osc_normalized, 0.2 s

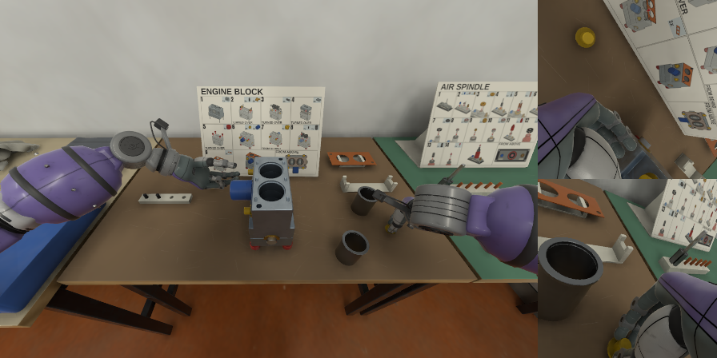R 437 -340 828, 0 0 -100, 71 -71 0, 9, tips 15 35 125, 24 58 126, 6 59 125, -10 40 66. L 537 96 940, 1 -100 0, -26 0 97, 38, tips 15 -20 124, 24 -73 125, 6 -74 125, -10 -40 66. Base. Head 0 45. Camera 182 0 1265, 71 0 -71, 0 -100 0

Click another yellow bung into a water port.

[0.000, 0.000, 0.000, 0.000, 0.000, 0.000, 1.00, 0.005, 0.020, -0.005, -0.002, -0.014, -0.003, 0.005, -0.013, -0.003, 0.000, 0.000, 0.000, 0.000, 0.000, 0.000, 0.000, 0.000, 0.000, 0.21, 0.000, 0.000, 0.000, 0.000, 0.000, 0.000, 0.000, 0.000, 0.000, 0.000, 0.000, 0.000, 0.000, 0.000, 0.000, 0.000, 0.000]
